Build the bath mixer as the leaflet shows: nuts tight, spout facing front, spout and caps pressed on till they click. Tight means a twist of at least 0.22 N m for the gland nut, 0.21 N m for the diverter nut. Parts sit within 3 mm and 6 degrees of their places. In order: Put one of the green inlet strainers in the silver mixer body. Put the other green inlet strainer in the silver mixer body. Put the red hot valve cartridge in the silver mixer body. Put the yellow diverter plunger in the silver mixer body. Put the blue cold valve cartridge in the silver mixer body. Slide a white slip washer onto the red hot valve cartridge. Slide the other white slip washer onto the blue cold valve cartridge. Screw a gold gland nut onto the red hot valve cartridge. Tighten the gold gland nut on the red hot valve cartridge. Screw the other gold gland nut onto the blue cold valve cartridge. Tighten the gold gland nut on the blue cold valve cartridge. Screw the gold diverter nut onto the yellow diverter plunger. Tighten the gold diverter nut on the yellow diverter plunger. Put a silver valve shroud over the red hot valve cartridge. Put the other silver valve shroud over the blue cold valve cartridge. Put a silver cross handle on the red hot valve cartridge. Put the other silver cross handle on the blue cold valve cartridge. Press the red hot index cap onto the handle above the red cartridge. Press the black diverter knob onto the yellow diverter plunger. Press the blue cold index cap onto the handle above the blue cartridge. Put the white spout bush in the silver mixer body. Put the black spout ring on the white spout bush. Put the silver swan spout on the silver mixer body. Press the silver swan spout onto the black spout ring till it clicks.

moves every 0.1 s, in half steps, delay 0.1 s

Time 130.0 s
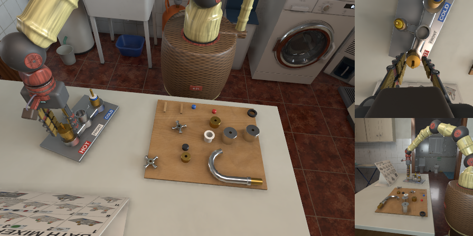C553 R421646345496600498599505511047e482525417

R501496502504400503500
R501496502504400503500
R502496504504400503500
R502496504505400502500
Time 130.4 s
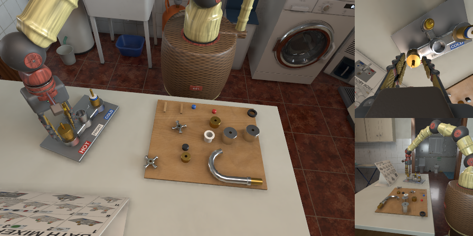C553 R420646345496600497565505576047e482525417

R504496503506402503500
R503496501504402503500
R503496501504400503500
R502496504504400503500
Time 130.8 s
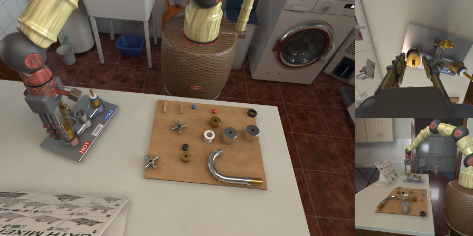C553 R421646345496600498496502600047e482525417

R502496504504408503500
R501496502503444501500
R501496502501480502500
hold
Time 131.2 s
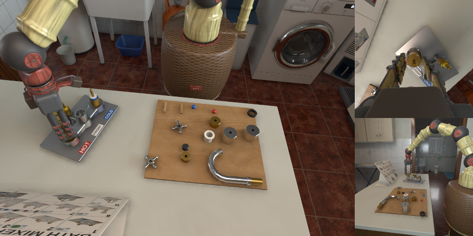C553 R420645345496600498446500584047e482525417

R504496503500500500480
hold
hold
hold
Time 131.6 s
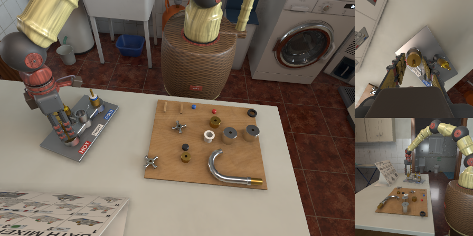C553 R421646345495600498445499584047e482524417

hold
hold
hold
hold
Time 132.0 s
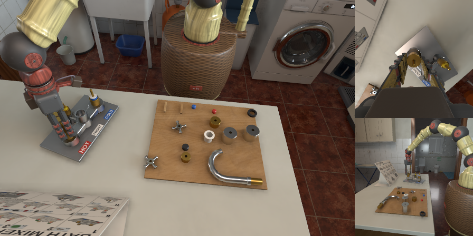C553 R421646345495600498445499584038e482524417

hold
hold
R503496501497540499500
R503496501496582497500
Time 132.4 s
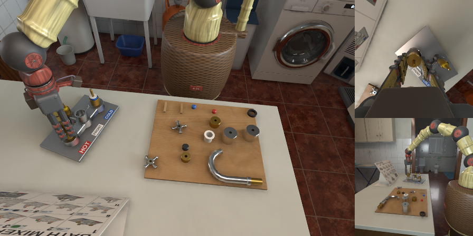C553 R421646345495600498448499586038e482524417

R501496502495596498500
R501496502492596498500
R502496504492596498500
R502496504493596499500
